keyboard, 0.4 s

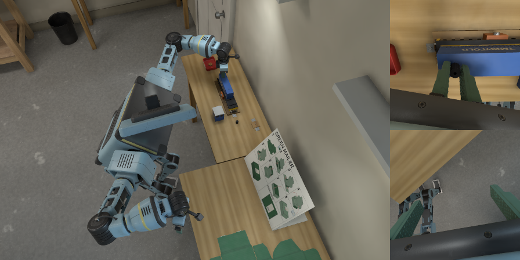R -113 1375 382, 0 100 0, -20 0 -98, 110. L 109 1524 1316, 1 100 0, 2 0 -100, 17. Base. Camera 1645, -4 86 51, 100 4 0

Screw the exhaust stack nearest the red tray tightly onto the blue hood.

L> a5 r1 w6 x1
